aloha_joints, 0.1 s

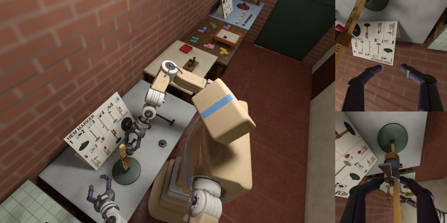R joints 105 6 -90 101 -61 -8 43, 407 65 275, 30 48 -82, -81 58 4, 29, tips 0 -22 146, 0 24 146. L joints 31 74 -30 121 -35 -6 9, 476 278 275, 69 -57 -45, 49 82 -28, 42, tips 0 29 146, 0 -29 146. Torso joints 504. Base. Camera 203 425 1121, 6 -60 -79, -96 -24 11
[0.549, 1.285, -0.516, 2.113, -0.604, -0.102, 0.153, 0.33, 0.000, 0.029, 0.146, 0.000, -0.029, 0.146, 1.841, 0.104, -1.579, 1.756, -1.067, -0.133, 0.750, 0.23, 0.000, -0.022, 0.146, 0.000, 0.024, 0.146, 0.504, 0.000, 0.000, 0.000]

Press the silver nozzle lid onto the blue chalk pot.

[0.548, 1.285, -0.516, 2.113, -0.603, -0.102, 0.153, 0.34, 0.000, 0.029, 0.146, 0.000, -0.029, 0.146, 1.847, 0.107, -1.575, 1.758, -1.070, -0.127, 0.752, 0.12, 0.000, -0.005, 0.139, 0.000, -0.001, 0.136, 0.504, 0.000, 0.000, 0.000]
